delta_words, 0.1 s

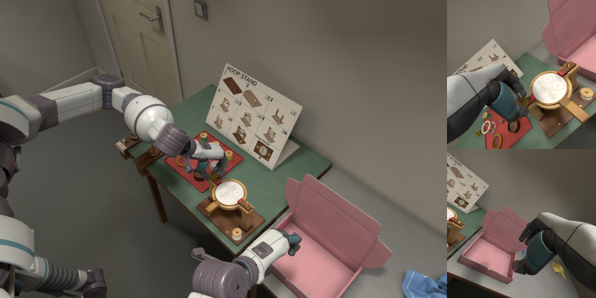R 111 840 369, 31 94 15, 70 -33 64, 56, tips 21 20 153, 30 96 155, 6 96 154. L -66 980 751, 0 100 1, -85 0 -53, 23, tips 22 -35 153, 33 -80 154, 9 -79 154. Base. Camera 1164, -2 75 66, 100 3 0

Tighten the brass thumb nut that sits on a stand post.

R right 0 tipaway 0 close 1t500500500i500500500m500499500 L left 1 down 1 tipnear 1 cw 24 close 17t501487497i499505498m499505499 B500500500
